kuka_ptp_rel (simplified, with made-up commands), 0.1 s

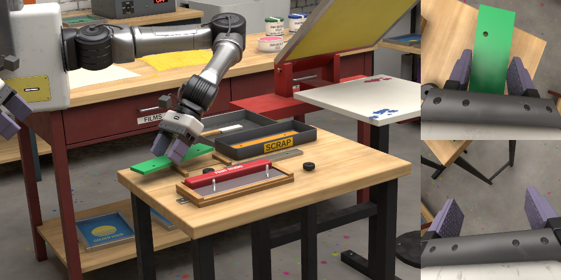R joints 77 20 -62 104 -93 76 2, 492 57 198, 5 63 -77, 98 -19 -9, 94. L joints 70 96 -87 125 -68 39 -44, 384 378 50, 37 -58 -72, -84 -54 0, 53. Torso joints 262. Camera 1976 240 608, -94 15 -32, 17 98 -6

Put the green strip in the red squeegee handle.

L: PTP_REL {A1 0.06, A2 0.46, A3 0.81, A4 0.39, A5 -2.02, A6 -0.56, A7 4.10}
L: GRIP(41.1)
